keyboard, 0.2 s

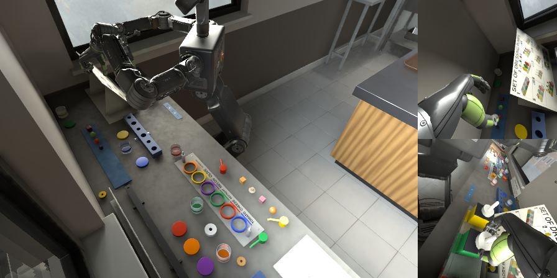R -452 813 1327, -1 100 -1, 41 0 -91, 39, tips 15 20 124, 24 73 125, 6 75 125, -10 40 62, -21 40 56. L -493 616 982, -1 100 0, 97 1 -23, 59, tips 15 -10 124, 24 -84 126, 7 -84 125, -10 -40 66, -21 -39 59. Base. Camera 962, 0 73 68, 100 -1 0

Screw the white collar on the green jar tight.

R> s1 e15 x15 thumb 0 2 0 index 0 -2 0 middle 0 -1 0 ring 0 0 -1 little -1 0 -1 L> x1
